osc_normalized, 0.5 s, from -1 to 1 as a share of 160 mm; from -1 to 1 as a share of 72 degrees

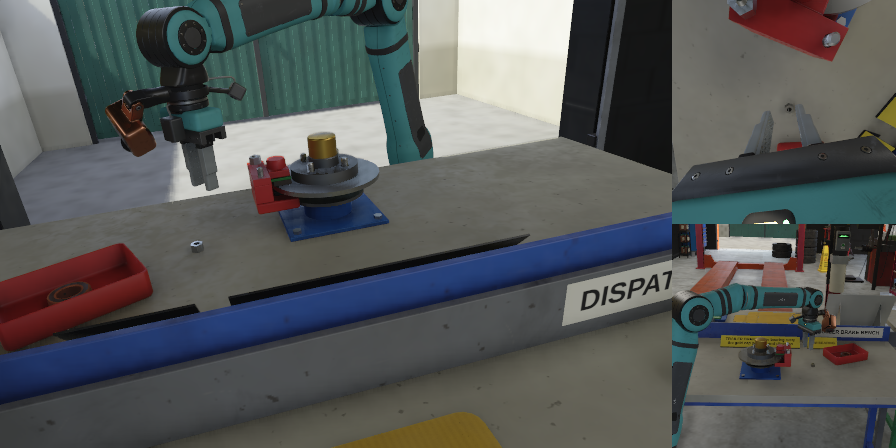R 371 -652 114, 0 0 -100, 94 35 0, 32. Camera 1168 -785 371, -82 38 -42, 45 89 -8

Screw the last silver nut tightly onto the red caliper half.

[0.069, -0.168, -0.266, 0.000, -0.005, 0.542, 0.42]
